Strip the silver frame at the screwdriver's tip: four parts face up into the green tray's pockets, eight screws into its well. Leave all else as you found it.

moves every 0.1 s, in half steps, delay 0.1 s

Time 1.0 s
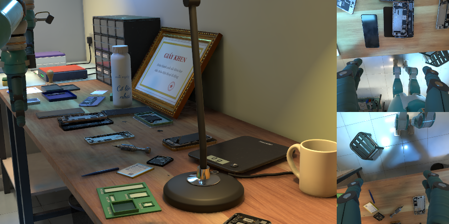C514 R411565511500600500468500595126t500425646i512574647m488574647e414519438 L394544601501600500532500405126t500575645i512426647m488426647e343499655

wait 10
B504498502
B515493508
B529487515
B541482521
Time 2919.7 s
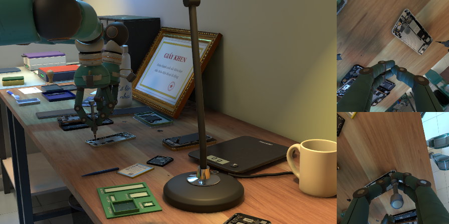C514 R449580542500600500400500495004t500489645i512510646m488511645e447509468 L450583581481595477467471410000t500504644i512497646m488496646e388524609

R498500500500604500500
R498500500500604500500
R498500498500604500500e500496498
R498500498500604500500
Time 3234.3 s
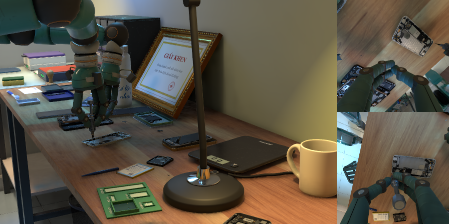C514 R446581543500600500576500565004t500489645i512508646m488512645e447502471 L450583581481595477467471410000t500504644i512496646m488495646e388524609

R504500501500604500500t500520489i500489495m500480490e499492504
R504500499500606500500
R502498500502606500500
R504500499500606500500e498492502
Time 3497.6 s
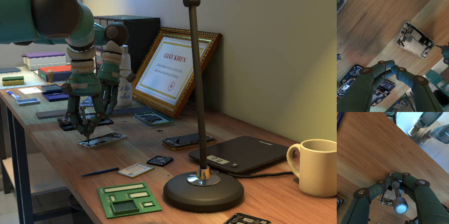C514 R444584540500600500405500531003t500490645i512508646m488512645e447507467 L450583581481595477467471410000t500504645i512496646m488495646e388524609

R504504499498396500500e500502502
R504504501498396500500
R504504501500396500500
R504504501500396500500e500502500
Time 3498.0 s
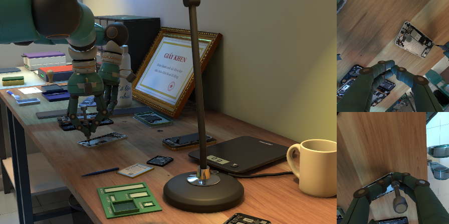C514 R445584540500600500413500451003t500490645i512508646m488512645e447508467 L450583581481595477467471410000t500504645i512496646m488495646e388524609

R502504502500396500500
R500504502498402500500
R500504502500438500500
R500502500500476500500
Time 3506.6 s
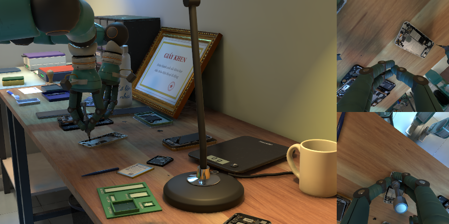C514 R444581540500600500421500562003t500490644i512508646m488512645e447505468 L450583581480595477467471410000t500504645i512496646m488495646e388525609

R498500502500602500500e499492504
R498500502500604500500
R499498504502604500500
R499502504502598500500
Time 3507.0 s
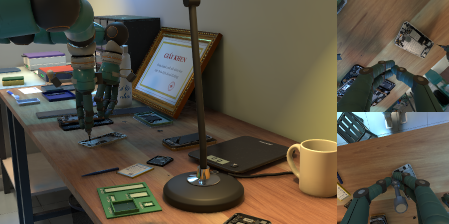C514 R444581541500600499486501599003t500490644i512508646m488512645e447504469 L450583581481595477467471410000t500504645i512496646m488495646e388524608

R500500502500562500500
R500500502500522500500
Rt500517491i500492497m500481491
Rt500513494i500495498m500484493
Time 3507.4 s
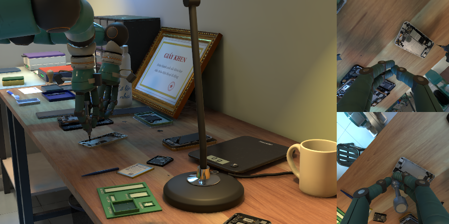C514 R444581541500600500523500597003t500490644i512508646m488512645e447505469 L450583581480595477467471410000t500504645i512496646m488495646e388524608

R500496498 L500498500500498500500
R500474498e497480496 L496494501503486504500t500505500i500496500m500495500
R500454500500502500500e496470499 L492490501505472507500t500516501i500486501m500486501
R498460502500516500500 L488486502506466509500t500521501i500480501m500484501
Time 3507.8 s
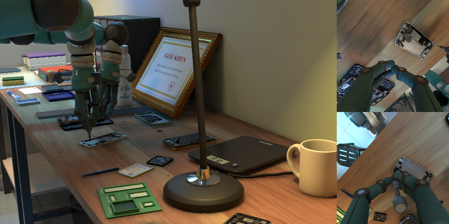C514 R444579541500600500522500597004t500490645i512508646m488512645e447503468 L450582581481595476471471409000t500505644i512496646m488494646e387524609

R498480500500534500500 L488486502506464509500t500520501i500480501m500481501
R500492500500560500500 L490486502506464509500t500512500
R502498500500584500500 L490486502504464512500m500492500
R502500500500594500500t500515493i500494498m500483493e498490502 L490486502502464512500
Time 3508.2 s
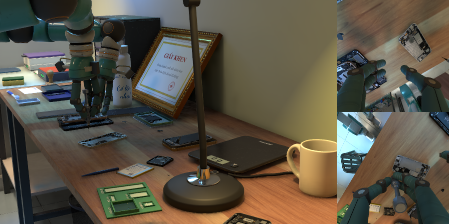C514 R443574541500600500546500589004t500490645i512508646m488512645e446500468 L447579582481595475497474403035t500527646i512475647m488475647e386523613

R500500500500594500500t500517491i500492496m500481491 L490486502502466510500
R500500500500596500500t500519490i500490496m500480491 L488488502502466510500i500499499
R500502500500596500500t500520489i500489495m500479490 L488488502502464512500
R500500500502596500500e498488500 L490486502500464512500
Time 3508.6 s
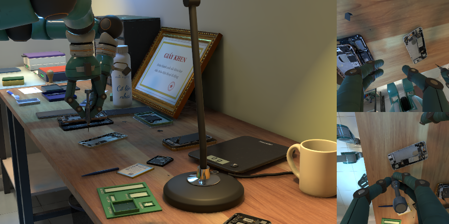C514 R444574541500600499595500530003t500490645i512508646m488512646e446499469 L445576582480594471528477407040t500529645i512472647m488472647e383522617

R498494500502590500500i500490496 L490486504500464512500
R494472503500560502500 L488486504500464512500
R491454506501530506500 L488486502498466511500
R489460506504522512500t500517491i500492496m500480491 L488486502496466511500
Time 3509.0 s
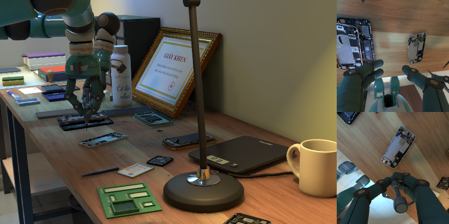C514 R443570542499600500597501477003t500490644i512508646m488512646e445495468 L442573582481592466554481418040t500529645i512472646m488472647e381521621

R487482506507524519500t500513494i500495498m500483493 L488488502498464511500
R485496509509524521500 L490488502496464511500
R483500509511526520500 L490486504496464511500
R479500509511526520500 L488486502495466509500
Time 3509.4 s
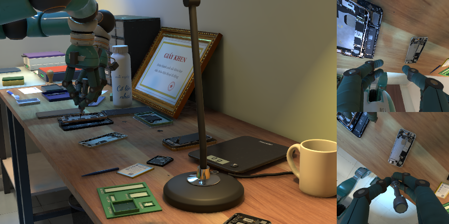C514 R440566543487599507591515461004t500490645i512508646m488512646e446497465 L440570583484589458575483436040t500529645i512472646m488472647e377521626

R479500509513526520500 L488486502493466509500
R481502509513526518500 L488488502493464509500
R481502509515526518500e499504472 L488486502493464509500
R479502508515526518500e497506468 L488486502491466510500
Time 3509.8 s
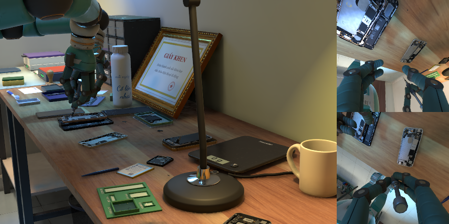C514 R435567546475595520578531446004t500490645i512508646m488512646e446499460 L438567583490587451590487458040t500529645i512472646m488472647e371522633

R479500508517526517500 L488488502491466508500
R479500509517524515500 L490486502491464506500
R479504508517524515500 L488490500491464508500
R479500509518526513500 L488486500491466506500
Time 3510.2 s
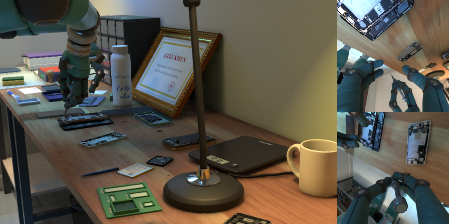C514 R430567548469588536562547438004t500490645i512508646m488512646e445502452 L436564583499583444598490484040t500529645i512472646m488472647e364522639

R479500508520526513500 L488486498491466506500
R479502508520526513500 L488488498489464506500
R481504507518524511500 L489488498488464504500
R488502504511516506500 L489490498488466504500
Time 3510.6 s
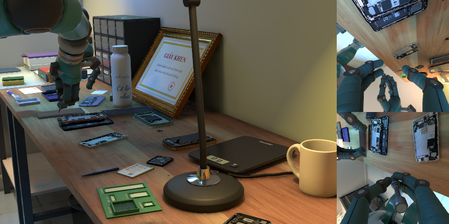C514 R426566550469580552547560435004t500490645i512508646m488512646e444504446 L434562583510579440599493507040t500529645i512472646m488472647e358521643

L489488496488466502500
L489490496490464502500
L489490496490464502500
L489488494490466500500
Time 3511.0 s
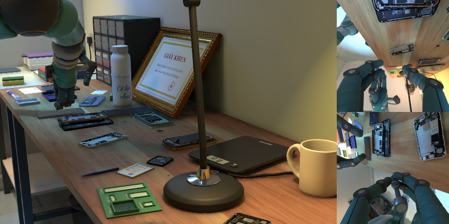C514 R424567550471576558540565435004t500490645i512508646m488512646e443504444 L431559582527574439593497537040t500529645i512472646m488472647e347520649

L486484488490468500500
L476468465492480501500
L468452440e500464500
R500500500 L470450426
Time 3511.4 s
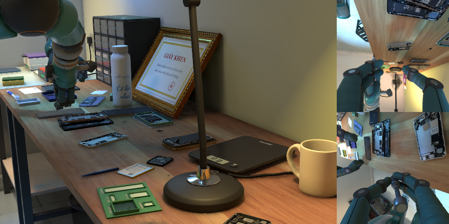C514 R424567550471576558540565435004t500490645i512508646m488512646e443504444 L428554576538570440584500554040t500529645i512472646m488472647e342515651

L474458425
L481468436
L486476452
L492488475
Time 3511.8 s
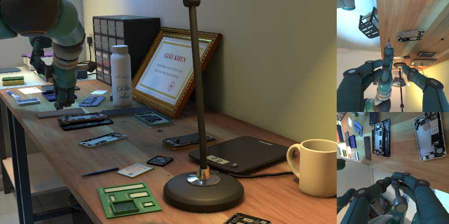C514 R424567550471576558540565435004t500490645i512508646m488512646e443504444 L423545562538571440584500554040t500529645i512472646m488472647e347510648

L497496492
hold
hold
L508516487
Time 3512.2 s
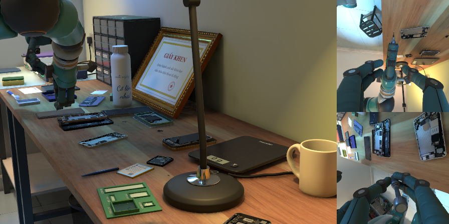C514 R424567551471576558540565435004t500490645i512508646m488512646e443504444 L422544560538571440585500553040t500529645i512472646m488472647e348510648

L516532475
L519540470
L519538468
L519538467
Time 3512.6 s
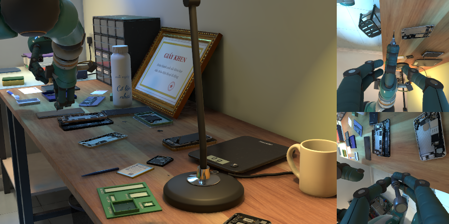C514 R425567550471576558540564435004t500490645i512508646m488512646e443504444 L426552554538571440585500553040t500529645i512472646m488472647e354514645

L519536468
L518532473
L515524477
L508514489
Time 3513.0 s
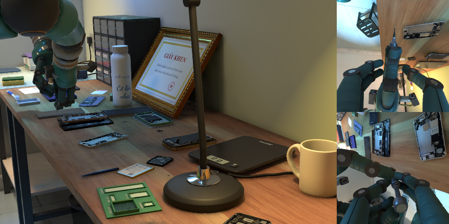C514 R425567550471576558540564435004t500490645i512508646m488512646e443504444 L429559548538571440585500553040t500529645i512472646m488472647e360519641

hold
hold
Lt500496500i500504500m500505500
Lt500495500m500506500
Lt500495500i500504500
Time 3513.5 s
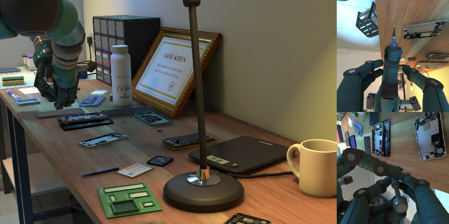C514 R424567550471576558540565435004t500490645i512508646m488512646e443504444 L430559547538571440585500553037t500527645i512473646m488474647e361519641

Lt500495500i500504500m500506500
Lt500495500i500504500m500506500
Lt500495500i500504500m500506500
Lt500495500i500504500m500506500
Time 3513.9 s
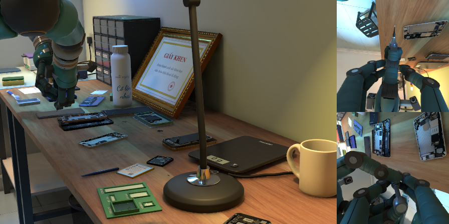C514 R424567550471576558540565435004t500490645i512508646m488512646e443504444 L430559547538571440585500553024t500521645i512478646m488481647e361519641

Lt500495500i500504500m500506500
Lt500495500i500504500m500506500
Lt500495500i500504500m500506499
Lt500495500i500504500m500506499
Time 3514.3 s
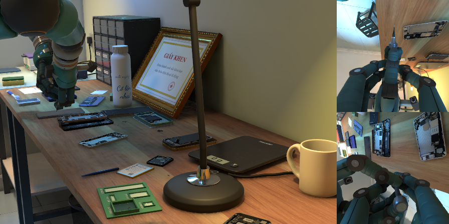C514 R424567550471576558540565435004t500490645i512509646m488512646e443504444 L430559547538571440585500553015t500516645i512482646m488486647e361519641

Lt500495500i500504500m500501499
Lt500495500i500504500
Lt500495500i500504500
Lt500498499i500501499m500503499
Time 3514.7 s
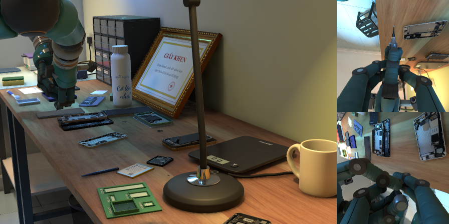C514 R425567550471576558540564435004t500490645i512509646m488512646e443504444 L430559547538571440585500553006t500510646i512486647m488487647e361519641

Lt500494497i500505498m500508498
Lt500490494i500509496m500511496
Lt500490495
Lt500492496i500507497m500508497
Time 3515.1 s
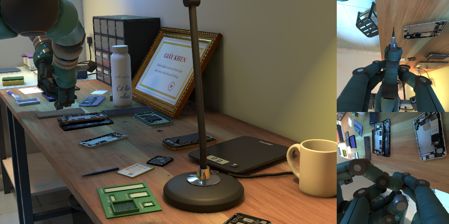C514 R424567550471576558540565435004t500490645i512509646m488512646e443504444 L430559548538571440585500553004t500509645i512487646m488489647e361519641

Lt500493497i500507498
hold
hold
hold
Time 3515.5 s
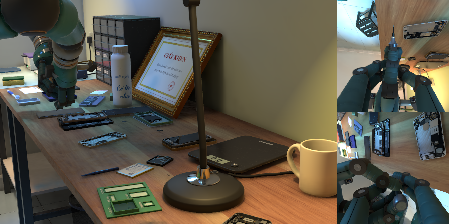C514 R425567550471576558540564435004t500490645i512509646m488512646e443504444 L430559547538571440585500553004t500509645i512487646m488489646e361519641

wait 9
Rt500507497i500497499m500491497
Rt500501500i500499500m500499500
Rt500498500i500502500m500501500
Rt500497500i500503500m500503500
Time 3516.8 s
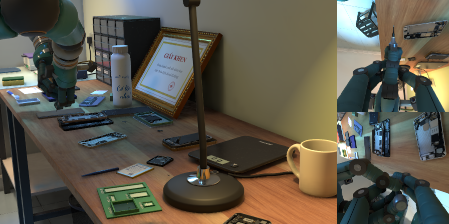C514 R425567550471576558540564435006t500489645i512509647m488513646e443504444 L430559548538571440585500553004t500509645i512487646m488489646e361519641

Rt500496500i500504500m500504500
Rt500492500i500511500m500508500
Rt500492500i500514500m500510500
Ri500513499m500509500
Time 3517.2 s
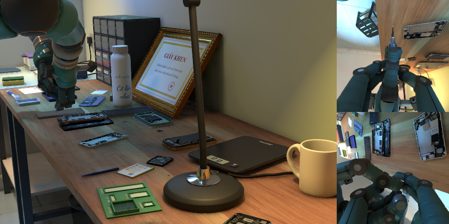C514 R424567550471576558540565435018t500482645i512515647m488519646e443504444 L430559547538571440584500553004t500509645i512487646m488490646e361519641

Rt500497500i500505500m500502500 L500500500498500500500
Rt500498500i500500501m500498500
Ri500498500
Ri500498500
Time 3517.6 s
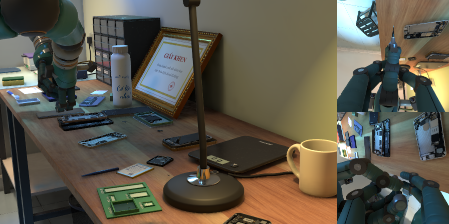C514 R424567550471576558540565435028t500477645i512522647m488522646e443504444 L430559547538570439584501553004t500509645i512487646m488490646e361519641

Rm500499501
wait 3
R502500498503498504500
R503498495504494510500
R505496493506492513500
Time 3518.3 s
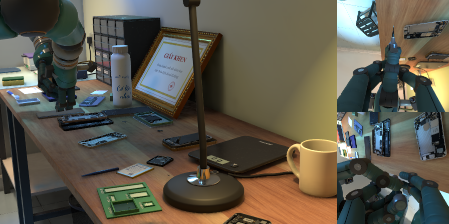C514 R425566550469575558540566436027t500477645i512522646m488522647e443506443 L430559548538570439584501553004t500509645i512487646m488490646e361519641

R505494493506492513500
R505496495506494509500
R502498500503496506500
R500500500
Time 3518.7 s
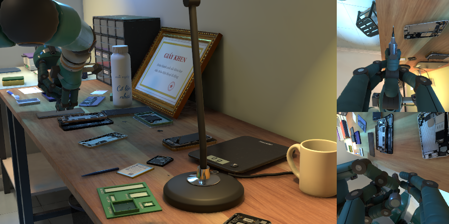C514 R425565549460570559537571441027t500477645i512522646m488522647e443509442 L430559547538570439584501553004t500509645i512487646m488490646e361519641

hold
hold
Rt500504500i500495500m500494500
hold
Rt500504500i500495500m500494499
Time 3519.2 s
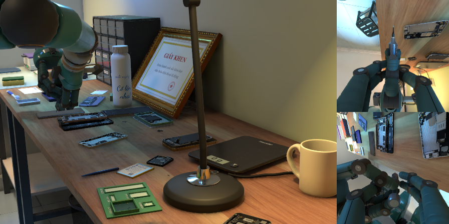C514 R425565549459570559537572441021t500480645i512519647m488518647e443509442 L430559547538570439584501553004t500509645i512487646m488490646e361519641

Rt500504500i500495500m500494499
Rt500504500i500495500m500494500
Rt500504500i500495500
Rt500504500i500495500m500501500
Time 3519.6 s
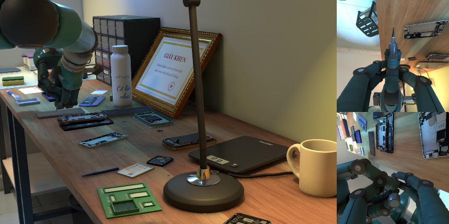C514 R425565549459570559537572441012t500484645i512514647m488513647e443509442 L430559547538570439584501553004t500509645i512487646m488490646e361519641

Rt500504500i500495500
Rt500499500i500499499m500498499
Rt500506497i500494497m500492497
Rt500513493i500489494m500486495 Li500507497m500506498
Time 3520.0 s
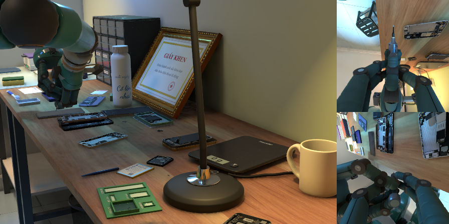C514 R425565549459570559537572441009t500486645i512512647m488512646e443509442 L430559548538570439584501553004t500509645i512487646m488490646e361519641

Rt500516493i500487495m500486495
Rt500514494i500489496m500488496
L500502500
hold
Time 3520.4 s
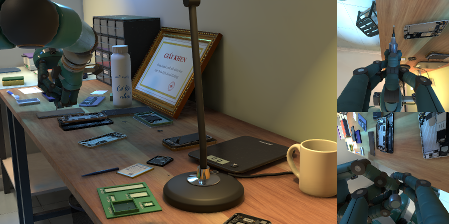C514 R425565549459570559537572441006t500488644i512510646m488511646e443509442 L430559547538570439584501553004t500509645i512487646m488489647e361519641

Rm500488495
L500500500
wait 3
Rt500507497i500495498m500494498
Rt500499500i500499500m500499500
Rt500498500i500501500m500501500
Rt500498500i500503500m500503500
Rt500497500i500504500m500504500
Rt500497500i500504500m500504500
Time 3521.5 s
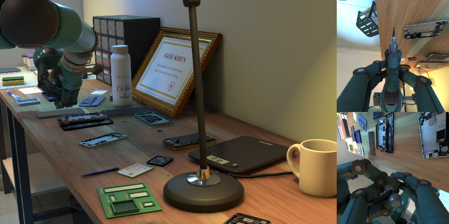C514 R425565549459570559537572441011t500485645i512512646m488513647e443509442 L430559547538570440584501553004t500509645i512487646m488489647e361519641

Rt500499500i500503500m500504500
Ri500503500
Rm500501500
Rt500499500m500502500
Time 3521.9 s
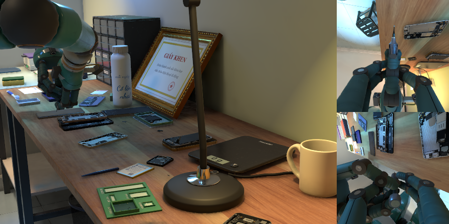C514 R425565549459570559537572441016t500483645i512517646m488517647e443509442 L430559547538570439584501554004t500509645i512487646m488489647e361519641

Ri500501500
Rt500498501i500501500
Rt500498501i500501500
Ri500501500
R500500500502500502500
R498500500505498507500
R500500498507498507500
